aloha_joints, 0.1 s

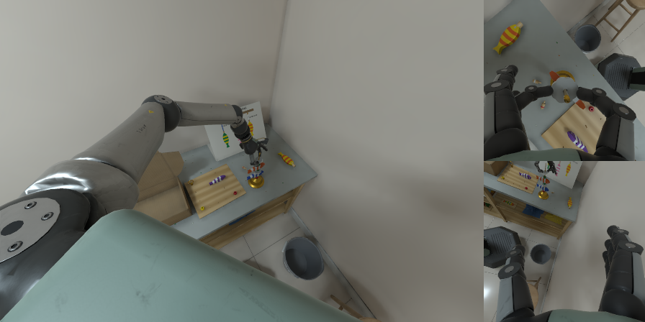R joints 64 117 -62 114 -45 44 126, 413 -467 549, 50 58 -65, 87 -35 35, 126, tips 0 -75 145, 23 74 147, 0 74 147, -23 74 147. L joints 80 29 -111 61 -43 25 136, 652 152 217, 6 -47 -88, -99 -12 0, 33, tips 0 27 129, 23 -78 145, 0 -24 130, -23 -82 144. Torso joints 927. Base. Head 23 52. Camera 124 28 887, 57 24 -78, 39 -92 0
[1.404, 0.513, -1.933, 1.071, -0.759, 0.430, 2.379, 0.26, 0.000, 0.027, 0.129, 0.023, -0.078, 0.145, 0.000, -0.024, 0.130, -0.023, -0.082, 0.144, 1.123, 2.033, -1.085, 1.990, -0.793, 0.768, 2.199, 1.00, 0.000, -0.075, 0.145, 0.023, 0.074, 0.147, 0.000, 0.074, 0.147, -0.023, 0.074, 0.147, 0.927, 0.000, 0.000, 0.000, 0.399, 0.901]

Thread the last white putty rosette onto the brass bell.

[1.320, 0.551, -1.882, 1.026, -0.658, 0.523, 2.325, 0.15, 0.000, 0.021, 0.126, 0.023, -0.078, 0.145, 0.000, -0.014, 0.127, -0.023, -0.082, 0.144, 1.122, 2.033, -1.085, 1.990, -0.793, 0.768, 2.199, 1.00, 0.000, -0.075, 0.145, 0.023, 0.074, 0.147, 0.000, 0.074, 0.147, -0.023, 0.074, 0.147, 0.927, 0.000, 0.000, 0.000, 0.399, 0.900]
